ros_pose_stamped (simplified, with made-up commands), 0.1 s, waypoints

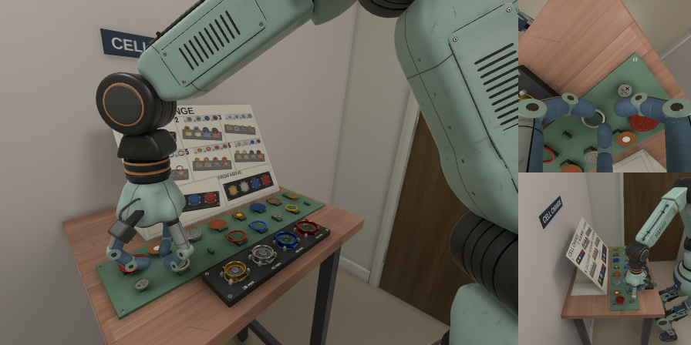R 367 279 911, 0 0 -100, 95 31 0, 25, tips 0 -20 132, 18 10 133, -18 10 133. Base. Camera 27 396 1179, 67 -67 -31, -70 -71 3
pose: {position: {x: 0.3669, y: 0.2787, z: 0.9113}, orientation: {x: 0.588, y: 0.809, z: 0.000, w: 0.003}}
gripper: {position: 0.0246}
thumb: {thumb_x: 0.0000, thumb_y: -0.0202, thumb_z: 0.1321}
index: {index_x: 0.0178, index_y: 0.0100, index_z: 0.1326}
middle: {middle_x: -0.0176, middle_y: 0.0102, middle_z: 0.1328}
base: {forward: 0.0000, left: 0.0000, turn_left: 0.000}

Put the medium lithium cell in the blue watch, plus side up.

pose: {position: {x: 0.3794, y: 0.3085, z: 0.8833}, orientation: {x: 0.577, y: 0.816, z: 0.004, w: 0.000}}
gripper: {position: 0.0242}
thumb: {thumb_x: 0.0000, thumb_y: -0.0203, thumb_z: 0.1321}
index: {index_x: 0.0178, index_y: 0.0101, index_z: 0.1325}
middle: {middle_x: -0.0177, middle_y: 0.0103, middle_z: 0.1328}
base: {forward: 0.0006, left: -0.0001, turn_left: 0.000}
